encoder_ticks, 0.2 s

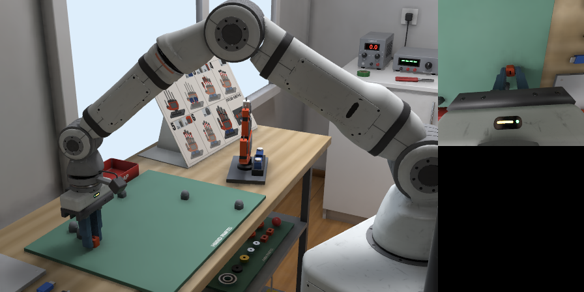R joints -41 51 80 0 49 16, 543 414 27, 0 -1 -100, -42 91 0, 20. Torso joints 475. Base. Camera -359 812 600, 72 -59 -36, -64 -77 0
1585,2631,2961,2045,2604,2230,20,475,0,0,2048

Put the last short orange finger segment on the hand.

1592,2608,2973,2045,2614,2220,0,475,0,0,2048
